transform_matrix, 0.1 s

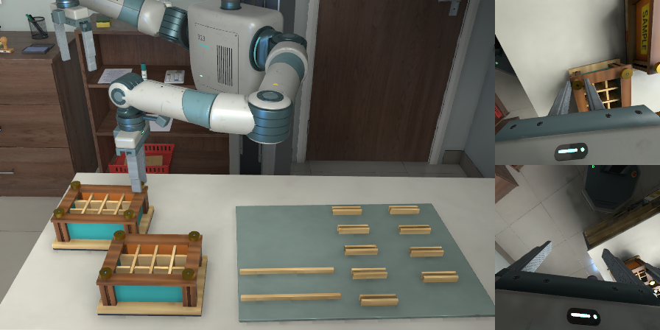R 453 -271 310, 0 0 -100, 0 100 0, 128. L 585 141 109, 1 0 -100, 83 55 0, 33. Base. Camera 1204 1005 801, -66 -53 -52, -63 77 1
right matrix: -1.000 0.001 -0.002 0.453 0.001 1.000 0.000 -0.271 0.002 0.000 -1.000 0.310; gripper: 0.128
left matrix: -0.553 0.833 0.006 0.585 0.833 0.553 -0.002 0.141 -0.005 0.004 -1.000 0.109; gripper: 0.033
base: 0.000 0.000 0.000

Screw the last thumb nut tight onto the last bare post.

right matrix: -1.000 0.001 -0.002 0.452 0.001 1.000 -0.001 -0.271 0.002 -0.001 -1.000 0.310
left matrix: -0.833 0.553 -0.003 0.584 0.553 0.833 -0.001 0.141 0.002 -0.003 -1.000 0.108
